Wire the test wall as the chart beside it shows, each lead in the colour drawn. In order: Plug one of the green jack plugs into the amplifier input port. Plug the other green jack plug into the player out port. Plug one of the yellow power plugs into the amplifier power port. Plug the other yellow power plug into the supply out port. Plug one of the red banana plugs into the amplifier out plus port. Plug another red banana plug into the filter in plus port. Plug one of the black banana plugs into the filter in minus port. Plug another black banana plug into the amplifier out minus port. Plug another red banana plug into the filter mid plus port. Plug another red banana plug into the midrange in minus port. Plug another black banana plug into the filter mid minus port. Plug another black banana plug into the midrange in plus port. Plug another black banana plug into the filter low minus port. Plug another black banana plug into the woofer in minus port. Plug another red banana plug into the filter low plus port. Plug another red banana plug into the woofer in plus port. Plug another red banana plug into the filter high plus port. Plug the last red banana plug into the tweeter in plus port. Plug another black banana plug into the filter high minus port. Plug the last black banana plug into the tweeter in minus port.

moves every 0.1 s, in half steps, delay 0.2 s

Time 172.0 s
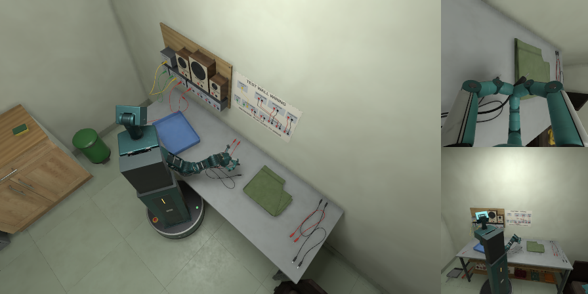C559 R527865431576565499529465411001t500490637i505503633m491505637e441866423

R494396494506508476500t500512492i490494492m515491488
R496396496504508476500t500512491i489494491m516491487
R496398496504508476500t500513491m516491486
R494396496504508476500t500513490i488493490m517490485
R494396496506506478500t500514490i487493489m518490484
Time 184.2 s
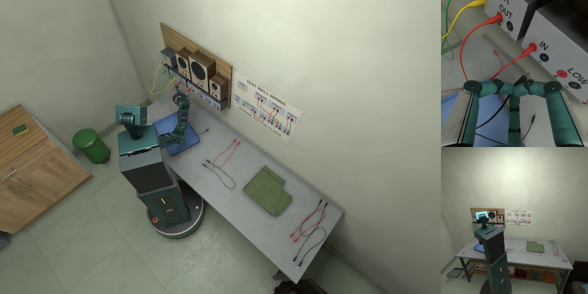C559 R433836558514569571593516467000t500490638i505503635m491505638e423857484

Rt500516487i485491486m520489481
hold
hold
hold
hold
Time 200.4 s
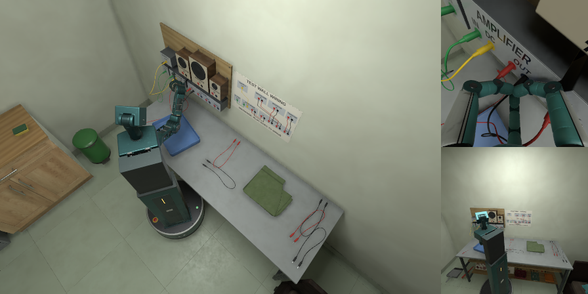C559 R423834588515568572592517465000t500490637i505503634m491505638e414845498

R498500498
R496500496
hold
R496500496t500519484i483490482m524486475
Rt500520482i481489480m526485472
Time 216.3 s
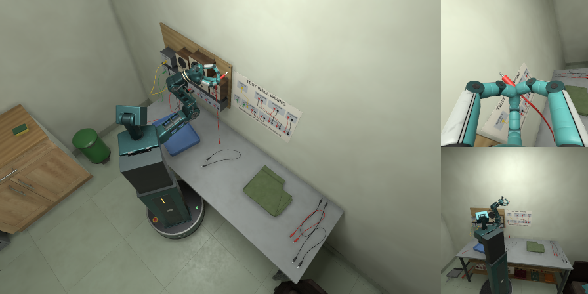C559 R501707470598515491482586453000t500495634i509505638m491505638e456777478

hold
hold
hold
hold
hold
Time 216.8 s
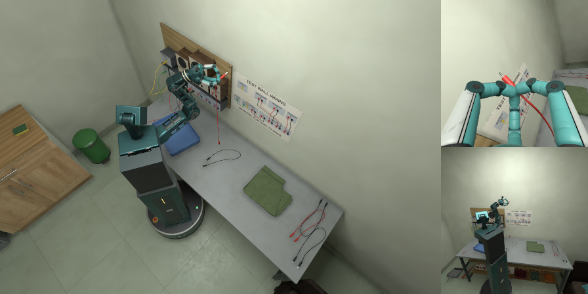C559 R501707470598515491482586453000t500495634i509505638m491505638e456777478

hold
hold
hold
hold
hold
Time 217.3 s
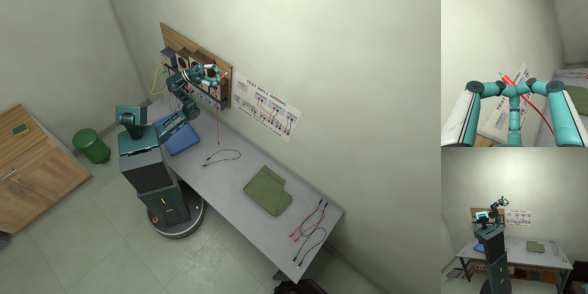C559 R501707470598515491482586453000t500495634i509505638m491505638e456777478

hold
hold
hold
hold
hold
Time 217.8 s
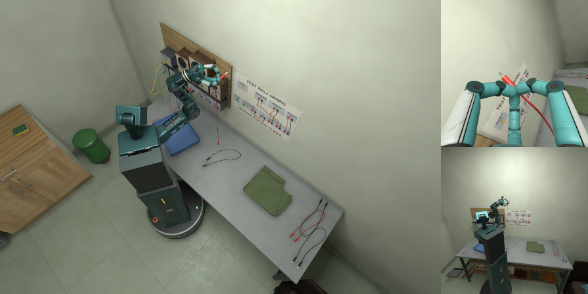C559 R501707470598515491482586453000t500495634i509505638m491505638e456777478

hold
hold
hold
R506512496
R512528492498500500500
R520544486496500500500
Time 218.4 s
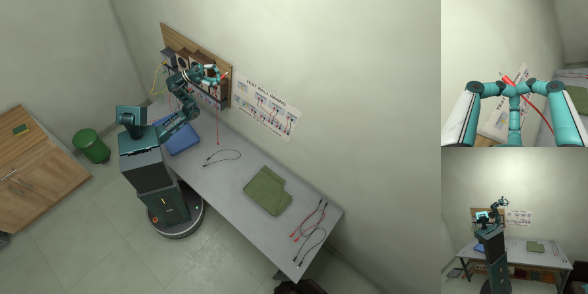C559 R501707470598515491482586453000t500495634i509505638m491505638e456777478

R528556482494498502500
R538570478492496504500
R542584474490496506500
R542602474488494508500
R536614482488492510500
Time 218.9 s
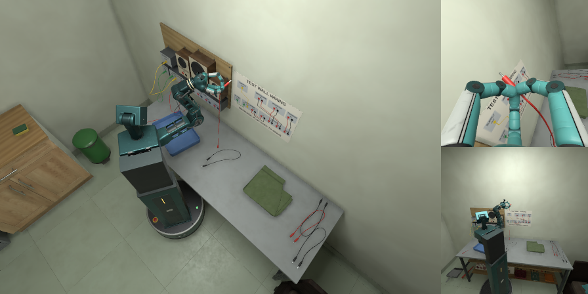C559 R507720467598516491482584449000t500495634i509505638m491505638e463789471

R520620502488494512500t500510492i479488480m521488480
R502620526490494514500t500512491i477487478m523487477
R480606558492494516500t500514489i476486475m525486474
R462586580494496516500t500514488i475485473m526485472
R448570596496494518500
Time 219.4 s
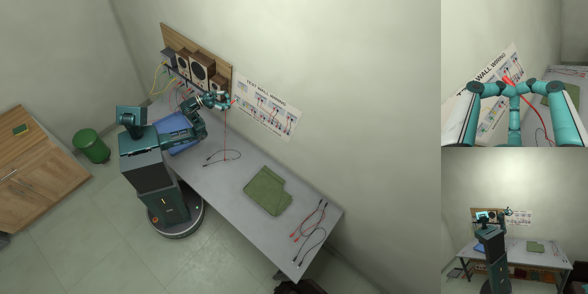C559 R515750465597524495478576439000t500495634i509505638m491505638e466815463

R440560600498494520500t500513489i476486475m524486475
R434560594498492518500t500515488i475485473m526485472
R432568586498492516500t500512491i478487478m523487478
R434580578498492516500t500510493i480489481m520488481
R438588570498492516500
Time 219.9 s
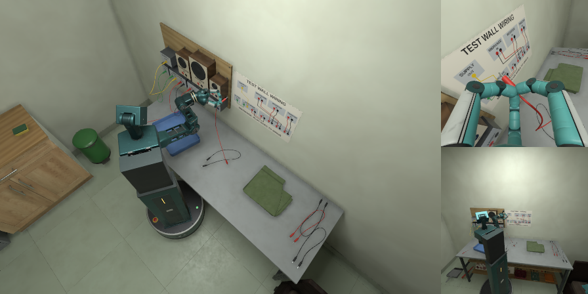C559 R501770489592538500471570435000t500495634i509505638m491505638e449826484

R440596562498492514500
R440598558498490514500
R442598558496490516500
R442598560496490516500
R440598560496490516500
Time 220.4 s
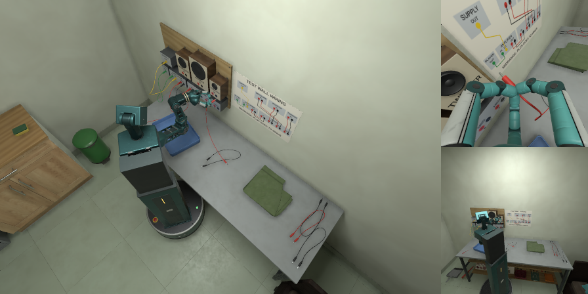C559 R484794508586550506467565431000t500495634i509505638m491505638e428843492

R434596556496488516500
R428596548496486516500
R426592542496484514500
R438582544496486514500
R460568550498486512500
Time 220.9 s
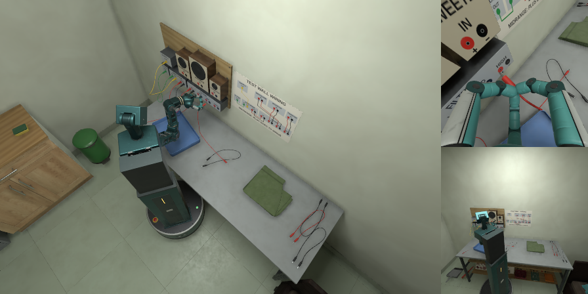C559 R467821523577562512466557425000t500495634i509505638m491505638e410859488

R496540548t500511492i479488480m521488480
R522514540t500510492i480489481m520488481
R522500524
hold
hold
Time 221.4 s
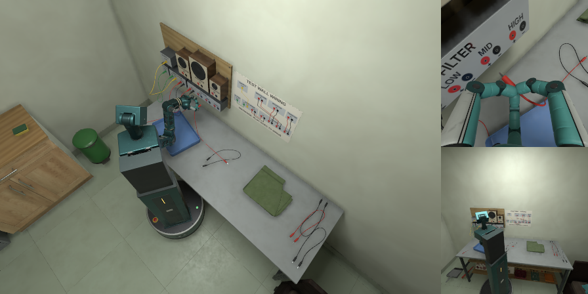C559 R460835535571568518469553421000t500495634i509505638m491505638e404865483

hold
R500500500
hold
hold
hold
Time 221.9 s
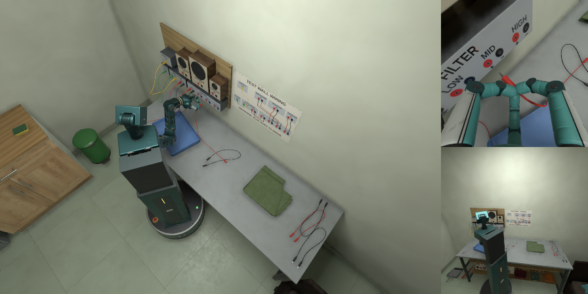C559 R461835536571568518469554422000t500495634i509505638m491505638e405864484

hold
hold
hold
hold
hold
